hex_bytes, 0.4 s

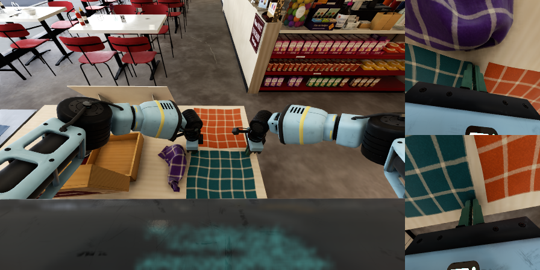R 219 609 380, -1 100 0, 1 0 100, 5. L -42 609 387, 0 100 1, 0 -1 100, 4. Base. Head 0 52. Camera 622, 0 78 62, 100 0 0

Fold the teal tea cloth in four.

80E8047DB800800800EEF8027F97F3800800800EF4800800800800800
